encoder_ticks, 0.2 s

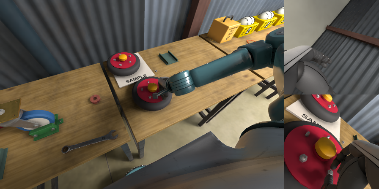R joints 93 63 -119 134 27 -75 105, 413 -271 55, -1 -1 -100, 96 -28 0, 7, tips 17 31 107, 18 62 108, 7 44 74. L joints 32 99 21 133 34 -80 145, 434 438 631, 100 -9 2, -8 -96 -26, 96, tips 15 12 123, 21 -106 124, 4 -106 125. Torso joints 309. Base. Head -25 54. Camera 134 -31 535, 53 -25 -81, -42 -91 0
3105,2760,698,3571,2351,1193,3245,7,17,31,107,18,62,108,7,44,74,2412,3170,2284,3562,2434,1141,3694,96,15,12,123,21,-106,124,4,-106,125,309,0,0,2048,1762,2661

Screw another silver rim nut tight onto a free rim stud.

3103,2761,702,3572,2352,1190,3253,2,17,35,107,18,58,108,6,44,74,2411,3170,2284,3561,2434,1141,3694,96,15,12,123,21,-106,124,4,-106,125,309,0,0,2048,1762,2661
